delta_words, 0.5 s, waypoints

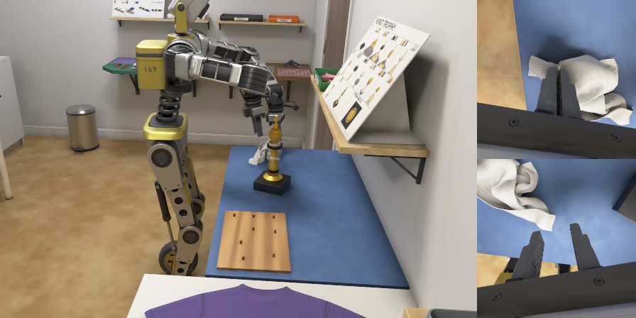R 94 598 1623, 19 98 6, 27 0 -96, 34. L 193 682 1777, 14 99 -4, -30 0 -95, 3. Base. Camera 751, 1 41 91, 100 -2 0

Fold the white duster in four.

R left 17 down 58 away 29 tipnear 1 cw 14 tipleft 6 L tipaway 0 close 3 B500500500
